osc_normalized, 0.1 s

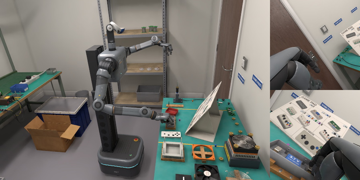R 564 -334 36, 52 7 -85, 85 1 52, 0, tips 23 45 81, 24 52 125, 6 44 75, -13 40 67. L 498 422 355, 37 -22 -90, -86 27 -42, 7, tips 16 -29 124, 25 -63 125, 6 -44 75, -13 -40 67. Base. Camera 646 -1534 910, -24 87 -44, 97 23 -8

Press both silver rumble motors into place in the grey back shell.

[0.002, 0.004, 0.023, 0.000, 0.000, 0.000, 1.00, 0.000, 0.000, 0.000, 0.000, 0.000, 0.000, 0.000, 0.000, 0.000, 0.000, 0.000, 0.000, 0.000, 0.000, 0.000, 0.000, 0.000, 0.000, 0.84, 0.000, 0.000, 0.000, 0.000, 0.000, 0.000, 0.000, 0.000, 0.000, 0.000, 0.000, 0.000, 0.000, 0.000, -0.001]
